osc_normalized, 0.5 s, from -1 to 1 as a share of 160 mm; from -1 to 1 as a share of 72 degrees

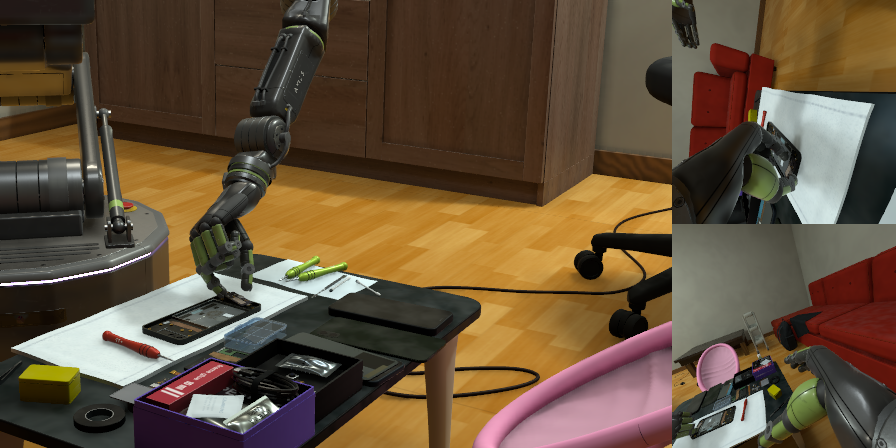R 579 -169 519, 6 86 -50, 97 6 22, 96, tips 15 -12 123, 21 106 124, 4 106 125, -13 107 122, -28 104 102. L 517 292 300, 51 20 -83, -31 95 3, 12, tips 15 -28 124, 15 -65 126, 7 -44 74, -10 -40 66, -21 -39 59. Camera 1878 70 796, -93 25 -28, 25 97 2

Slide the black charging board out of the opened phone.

[0.000, 0.000, 0.000, 0.000, 0.000, 0.000, -1.00, 0.000, 0.000, 0.000, 0.000, 0.000, 0.000, 0.000, 0.000, 0.000, 0.000, 0.000, 0.000, 0.000, 0.000, 0.000, 0.011, 0.014, 0.020, -0.055, 0.121, 0.002, 0.77, 0.000, 0.000, 0.000, 0.000, 0.000, 0.000, 0.000, 0.000, 0.000, 0.000, 0.000, 0.000, 0.000, 0.000, 0.000]
